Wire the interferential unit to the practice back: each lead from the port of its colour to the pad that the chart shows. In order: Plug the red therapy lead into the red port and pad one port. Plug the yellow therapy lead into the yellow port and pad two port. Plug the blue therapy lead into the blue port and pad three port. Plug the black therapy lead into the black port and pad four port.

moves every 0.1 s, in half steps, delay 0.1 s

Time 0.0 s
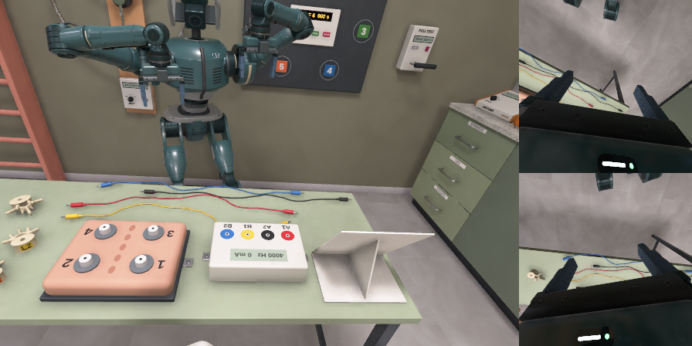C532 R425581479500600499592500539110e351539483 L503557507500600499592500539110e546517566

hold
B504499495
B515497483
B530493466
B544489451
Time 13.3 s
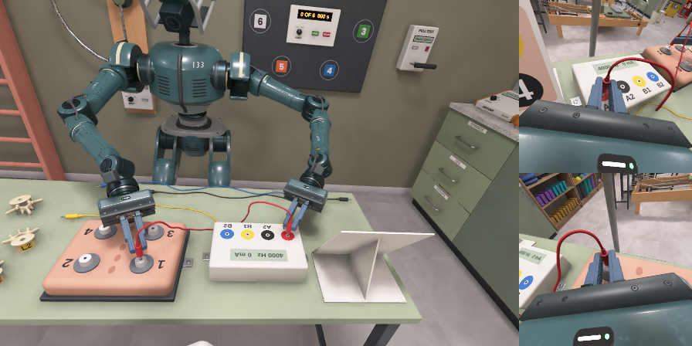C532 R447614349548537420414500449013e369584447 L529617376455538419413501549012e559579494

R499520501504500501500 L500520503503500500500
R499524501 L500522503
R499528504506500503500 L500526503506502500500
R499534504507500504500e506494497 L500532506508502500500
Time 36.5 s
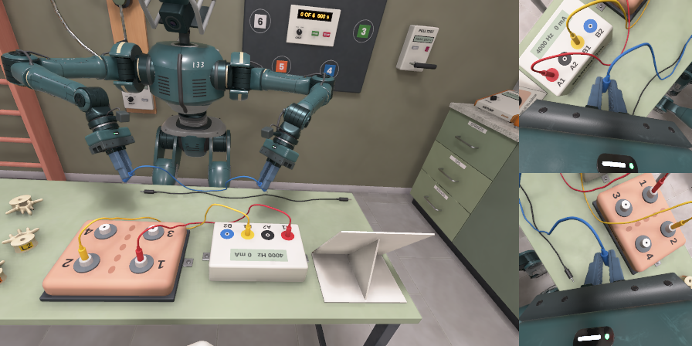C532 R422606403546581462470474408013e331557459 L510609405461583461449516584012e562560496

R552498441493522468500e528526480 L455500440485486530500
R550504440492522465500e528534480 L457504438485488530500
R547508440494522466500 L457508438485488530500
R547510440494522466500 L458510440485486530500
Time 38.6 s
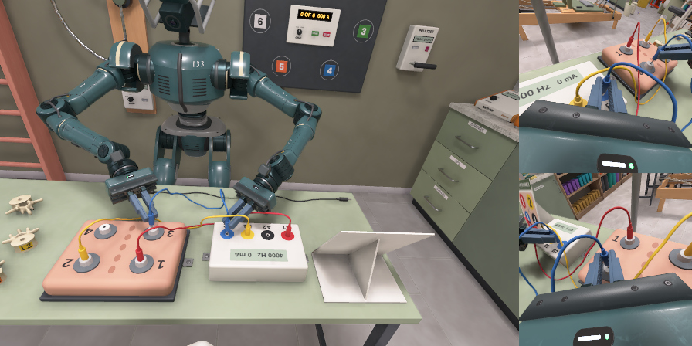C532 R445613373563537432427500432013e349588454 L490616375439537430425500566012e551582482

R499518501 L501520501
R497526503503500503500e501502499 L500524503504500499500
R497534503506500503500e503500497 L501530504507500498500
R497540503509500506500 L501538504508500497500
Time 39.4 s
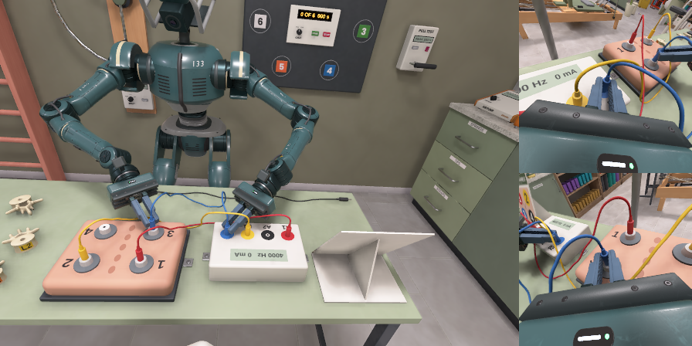C532 R445617373563537432427500432013e350590454 L490620374439537430425499566012e549586481

L502558507
R499548504510502510500 L500544506511502494500
R497532503507502507500 L501530504506502494500
R499518501504500504500 L500518503504502496500
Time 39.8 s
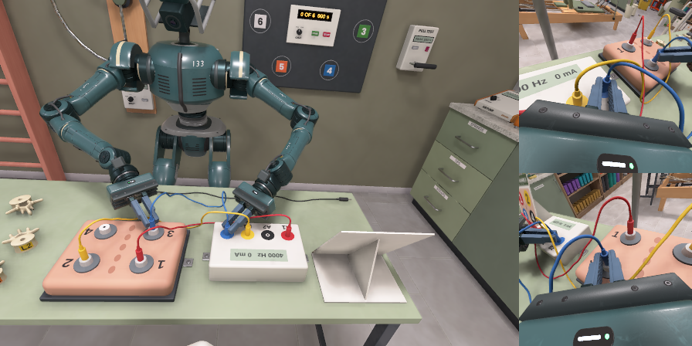C532 R445617373563537432427500432013e350590454 L490620374439536430424499565012e549586481

R499510501503500503500 L500510503504502496500
R499508501 L500508503
hold
hold
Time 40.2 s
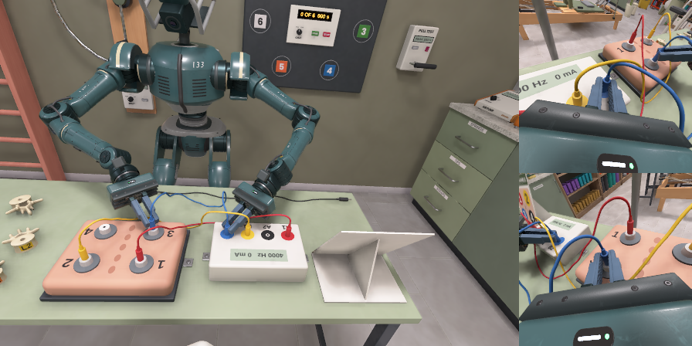C532 R445617373563537432427500432013e350591454 L490620374439537430425500566012e550585482

R499508501501500501511 L500508503501502499511
hold
hold
R500498500
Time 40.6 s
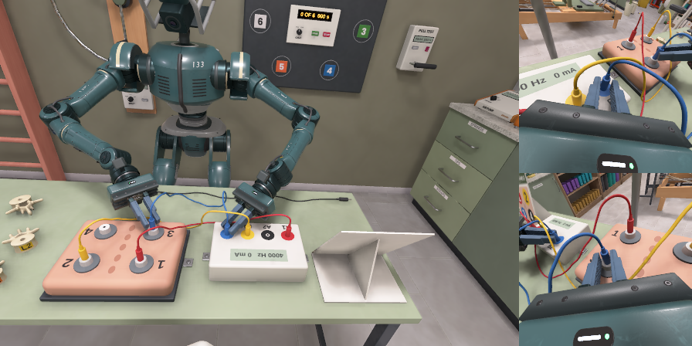C532 R445618373563537432427500432022e350591454 L490621375439537430425500566023e550586482

hold
hold
hold
R496500504503498506500 L507496507501502496500e508478500
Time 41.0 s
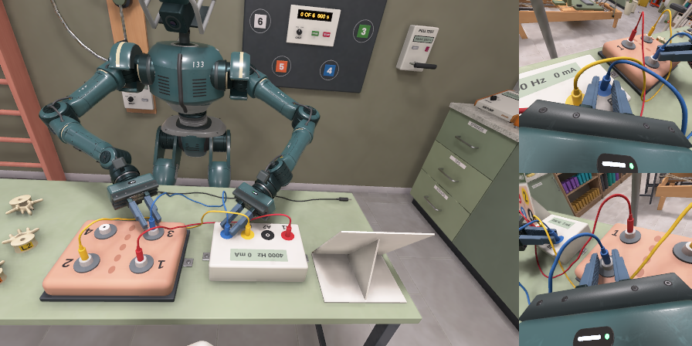C532 R445617373563538432427500432024e350591454 L490621375439538431425500566023e550586482

R492496509504496510500 L516494515504504490500e514468503
R485490519507492518500e483436486 L534488528510506481500
R479490530512488525500 L549490542512510476500
R472488537513486530500 L567486549514512472500
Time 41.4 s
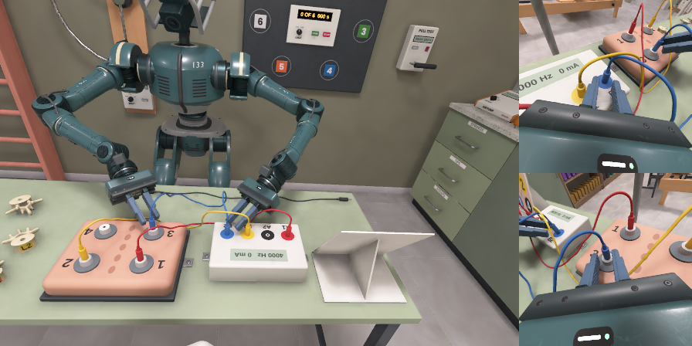C532 R443616376562547436430496429024e348584452 L495619379440547435428504569023e552579483

R471492544515486531500 L574490556517514469500
R471492547515484534500 L580490556515516467500
R474494550515484534500 L581494557515516467500
R477496553513484532500 L581498554517514469500
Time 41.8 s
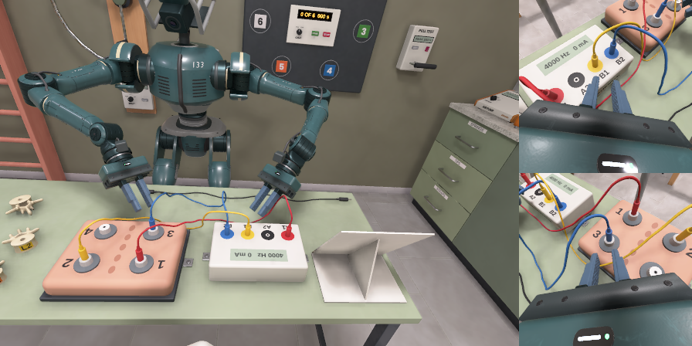C532 R437614385555566448440488421024e343568451 L511617391447566446437512577023e559570490

R477500553515486531500 L581498551515514470500
R477502553516486532500e507456498 L583498553515514470500
R479502553515484534500 L583500553517514469500
R484504554513484532500 L584502551515514467500
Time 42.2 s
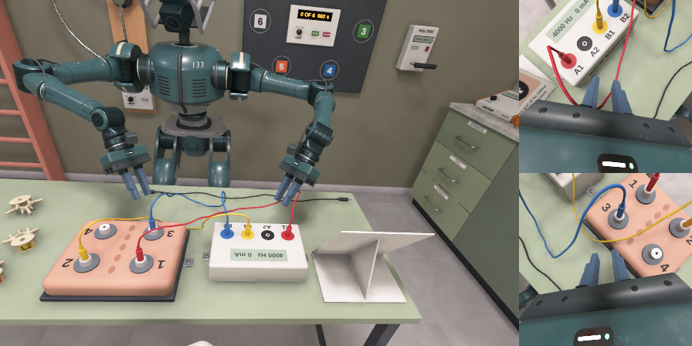C532 R432615397542582461452483414024e343559452 L528617402459582459448516584023e562566497

R482506553515486531500 L584504551515516467500
R482508553516486532500 L584506551517516469500
R484508554515486534500e513488496 L588508553517512469500e506486520
R485512555513484532500e527478493 L600510561517510466500
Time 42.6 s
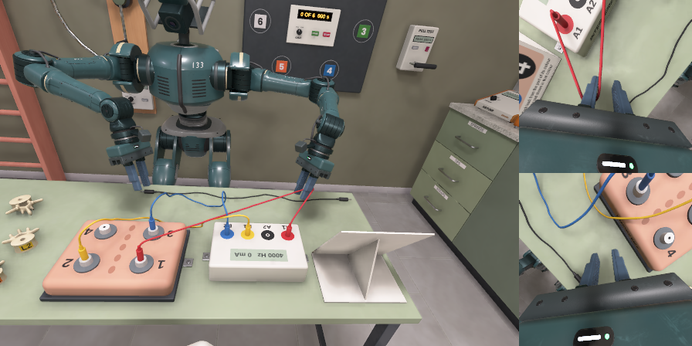C532 R427616407525593473466483408024e345553451 L542617411474593473464517592026e564564501

R488512558513484532500 L618510573517506466500
R507492498497502497500 L503498506499498501500 B500500500
L490498499496490513500
hold
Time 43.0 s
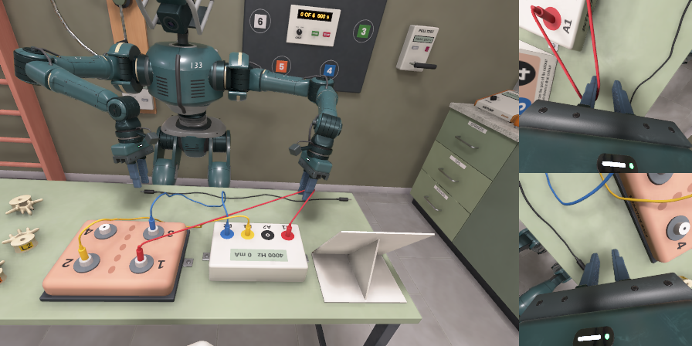C532 R425617411518596477471483406024e348550451 L542618411481596479476516596025e562562497

hold
hold
hold
L521502512
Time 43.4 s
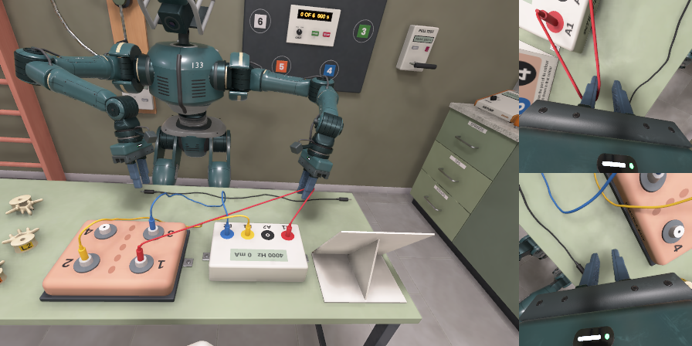C532 R426617411519595477471483406024e347551451 L543617411480595478476517596026e563562498

L520502511
L519502510
hold
L516502510
L514502508
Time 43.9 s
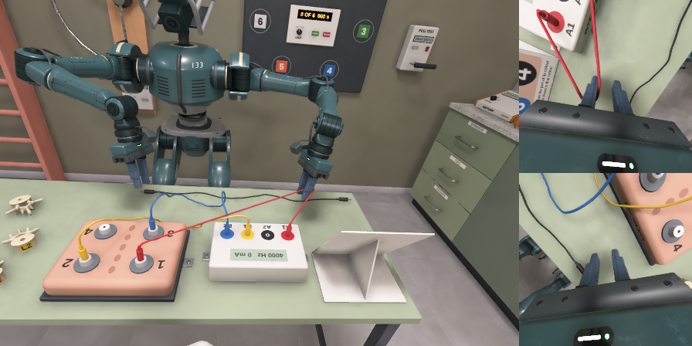C532 R426617411519595477471483406024e347551451 L543617411480595478475517595026e562562497

L513502507
L513502507
L511502506
L509500503
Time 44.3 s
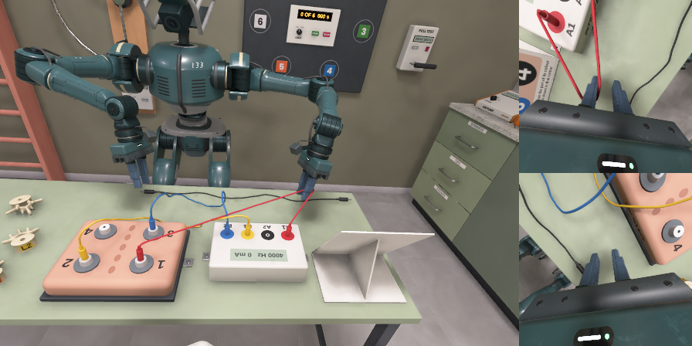C532 R426617411519595477471483406024e347551451 L542618410480595478474517595025e562562497

L503498497
L494492489
L483482478
L477470472
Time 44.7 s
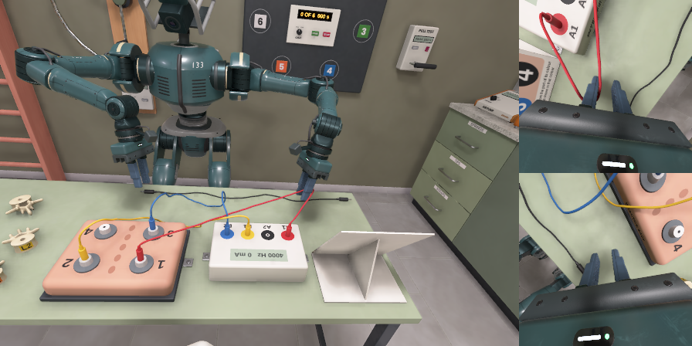C532 R426617411519595477471483406024e347551451 L541617409481596478473516595024e562562496

L476460473497498500500
L481454482
L489452489
L494456494
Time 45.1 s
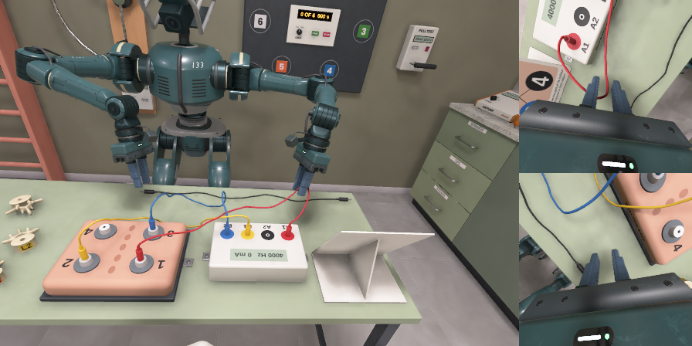C532 R426617411519595477471483406024e347551451 L537608404481595477472517594023e559560491

L494468497e497484497
L496482499
L499492499
hold
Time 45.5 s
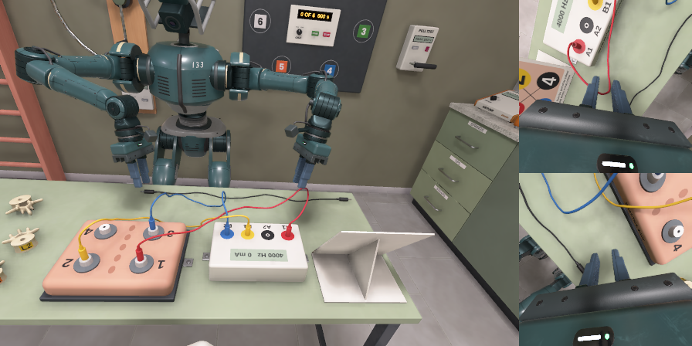C532 R426617411519595477471483406024e347551451 L536602404481595477472518594023e559557490

L500500500
hold
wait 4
R499500504500500503500 L509496506503500497500
R499502510503498506500 L517494514504502493500
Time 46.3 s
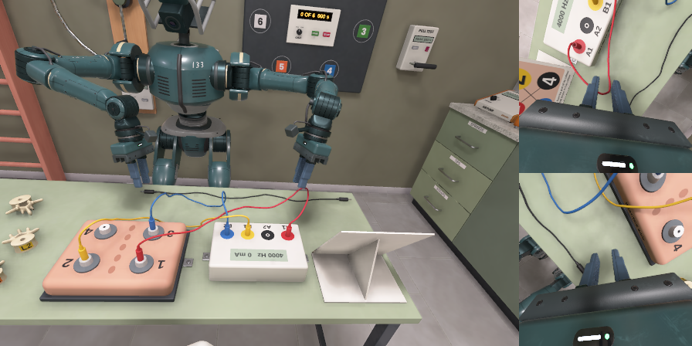C532 R426617411519595477471483406024e347551451 L536602404481595477472518594023e559557490

R497504517504494513500 L537490528506504489500
R495508523507492518500 L554492542508506483500
R493510530510490521500 L574500553510506479500
R493512533510490521500 L581510557510506479500
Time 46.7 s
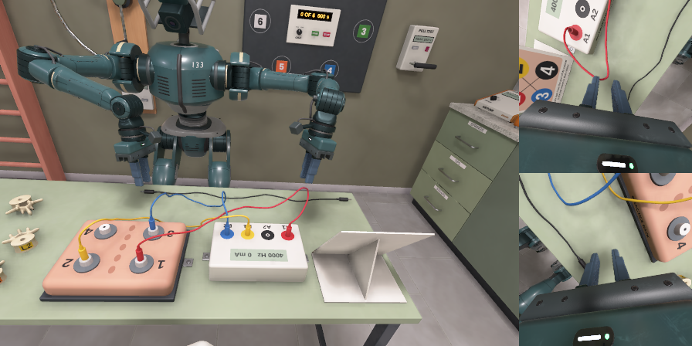C532 R425618414511597480475483405024e350550450 L544601409488597481476516596023e560556493

R493514535509490523500 L586522558510506479500
R493516535509488523500 L584532557510508479500
R493518533509488523500 L583540556511508477500
R493520530510490521500 L581546551511506477500
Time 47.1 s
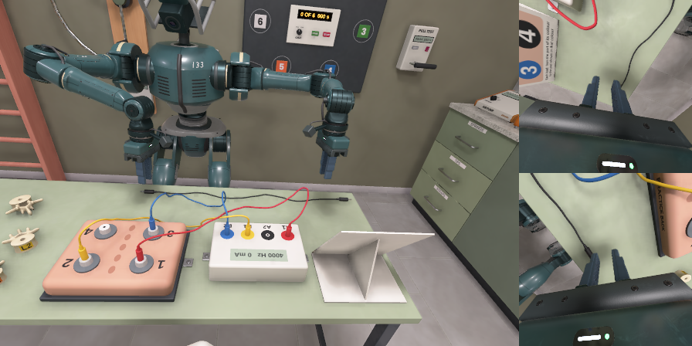C532 R424621422497599487485486402024e355549448 L561605421503599488483512598023e564558502

R495522528510490521500 L577554547510506479500
R493526527509490523500 L573562543510506479500
R495528523509490523500 L563566539511506477500
R497526517509490523500 L553566532510506479500
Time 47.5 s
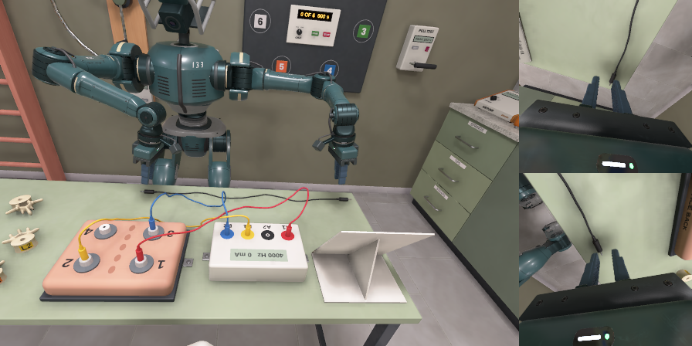C532 R422626428482598493495491401024e363550447 L577616432518598495489507599023e566561509

R499522510510490521500 L537560522510508479500
R497520506509490520500 L523550514508506480500
R499514501507494515500 L509534506507504484500
R500508500504496510500 L503522503504502490500
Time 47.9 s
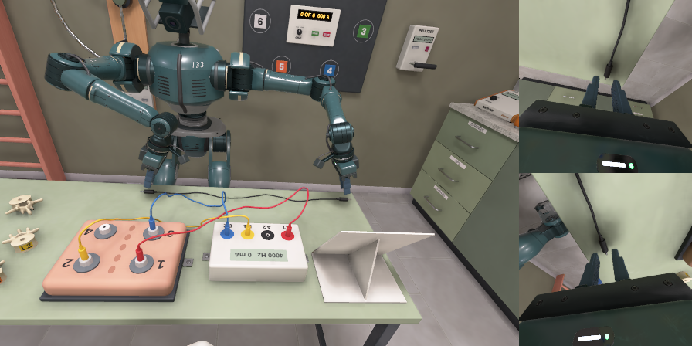C532 R422631430467594497503498400024e371552445 L586629437533594501494501600023e566564510

L500510500501502496500
L500504500
R500500500
hold
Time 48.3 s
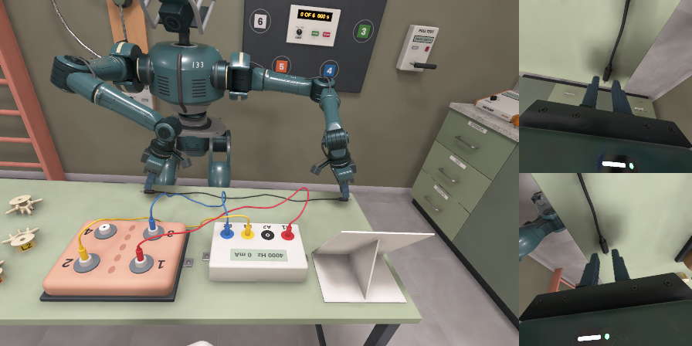C532 R422632430463593498505500400024e374553445 L586632437537593502495500600023e566564509

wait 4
R499500499
hold
hold
hold
R501510501 L501510501
R500522503e503506500 L503522503e499496496
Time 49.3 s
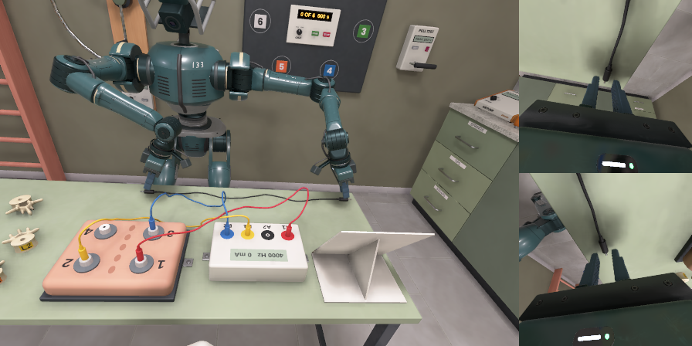C532 R422632430463593498505500400024e374553445 L586632437537593502495500600023e566564509

R499532501e507514498 L501532501500498500500
R500532500e506522497 L500532500
R500526500e506520497 L499528501
R500516500 L500518500
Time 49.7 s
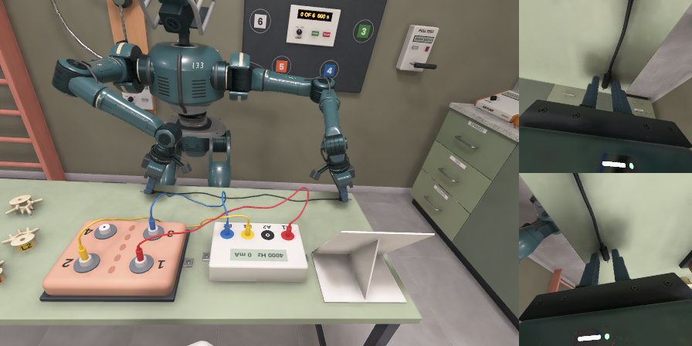C532 R422637430463593498504500400024e375556445 L587637437537593502494500600023e566564507

R500508500
L501510501
hold
hold
R500506500500500500477 L500510500503500500477
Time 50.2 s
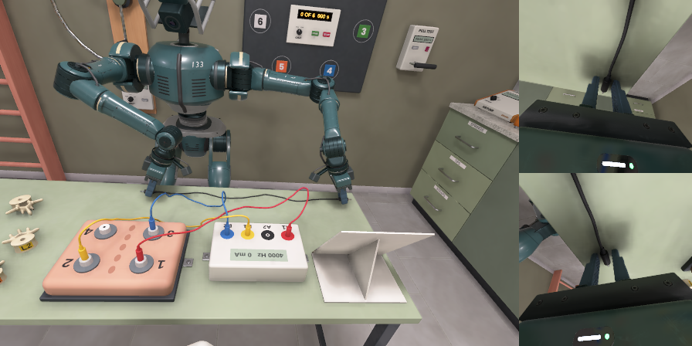C532 R422639430463593498505500400024e375557444 L587639437537593502494501600023e566564507

hold
L500510503
hold
hold
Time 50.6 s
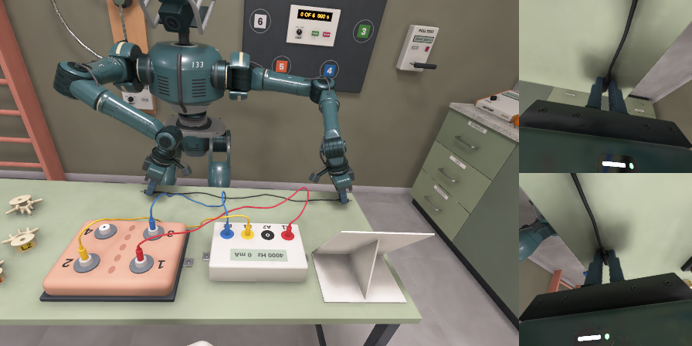C532 R422639430463593498504499400012e375557444 L587639436538593501494501600013e565564506

hold
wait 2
R500498500500502497500 L497498509500498506500
R501490499498504490500 L493484507497494511500
R503472497494506480500 L484456502490490519500
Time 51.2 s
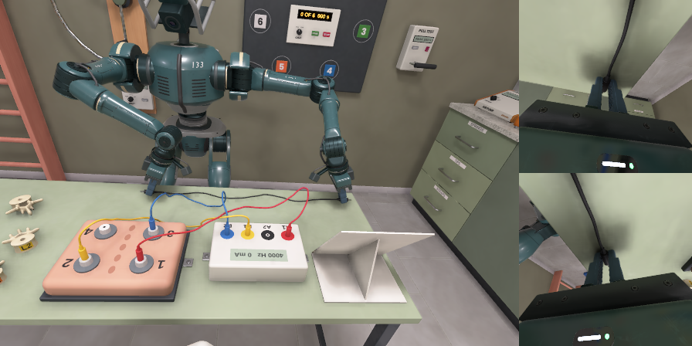C532 R422639430464593498504499400012e375557444 L586638437536593501493501600012e566564507

R504456496491508472500 L470432496486486526500
R503446489490510468500 L457416489483484528500
R501440482491512466500 L446412484483484531500
R497440475491512466500 L437414475483484531500
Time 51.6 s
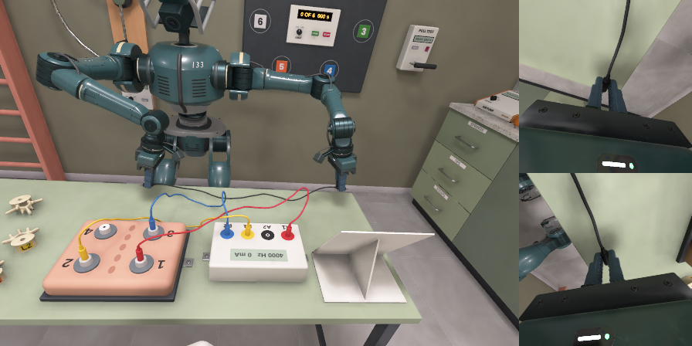C532 R423629428484598493497493400012e364552446 L579623436518598494483510598012e567563513

R495444470491512466500 L432418470483484531500
R492448462490512468500 L427424463483484531500
R490452456490512468500 L426430456482482533500
R488458452490512465500 L424438449481482531500
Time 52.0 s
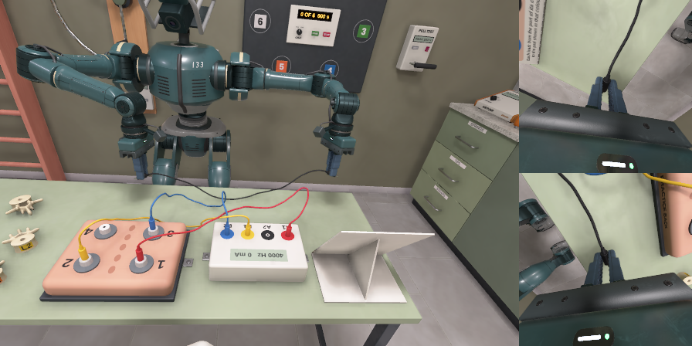C532 R421617421507599487485488402012e349549451 L565607429497598482469516594012e567561514

R485464449490512465500 L423444444482484530500
R484468445490512468500 L423450439483484531500
R484472442490512468500 L423456433482484533500
R485478441488512466500 L424464429481484531500e490486468
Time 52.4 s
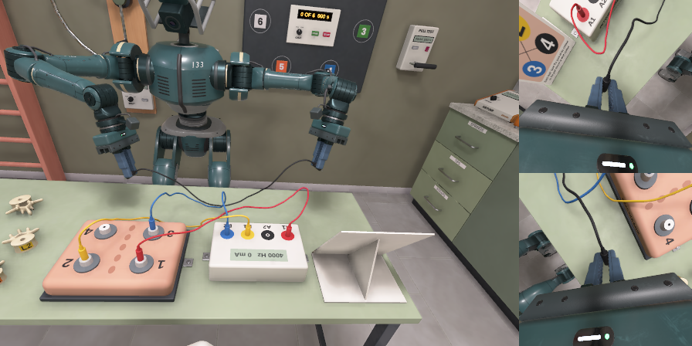C532 R419609411530593479474486404012e337552456 L549595417478592468453519586012e566559508

R485482438490512465500e465524522 L425470425481484531500e490492468
R485488438490510465500e472524517 L428478419481482531500e487496462
R486490437488512466500e479530513 L431492416482482533500
R489498436490512468500e486536509 L432504415482484530500
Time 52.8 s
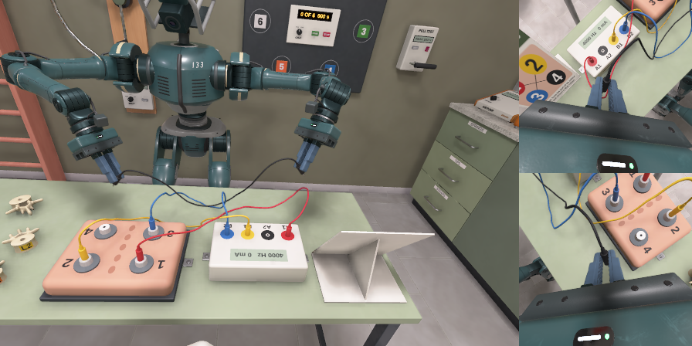C532 R415606398550581469463488408012e329557460 L533589401463580453439518577012e563557501

R492502436490512468500 L437518413482484530500
R496506435488512466500 L445542419481484531500
R501512436490512465500 L454560427481482531500
R505518443490512465500 L468576444481482531500
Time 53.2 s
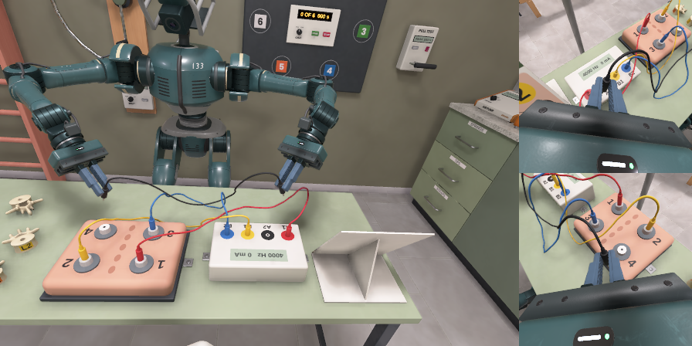C532 R414606384565564459452492412012e327565461 L520594383453563439427511568012e559561491

R506520450488512466500 L478582462482484530500
R508520460490510470500 L491576480482484527500
R510518470491510475500 L496562493483486523500
R507512482494508480500 L499544499489490517500
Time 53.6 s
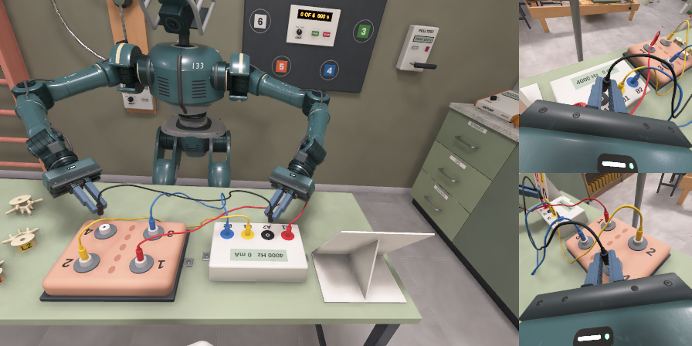C532 R416610374574544450445498417012e329578461 L516610375449544426418503558012e558573488

R503508489497504489500 L500526500494494509500
R501504496499502496500 L500512500499498504500
R503502500499500499500
hold
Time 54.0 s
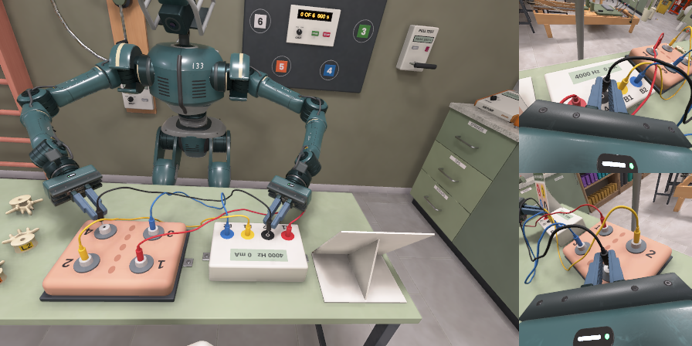C532 R416611372576538446442500419012e331584462 L516615375449538423416500555012e557579490

hold
R500500500
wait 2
R501508501 L500506503
R501514501 L500512503
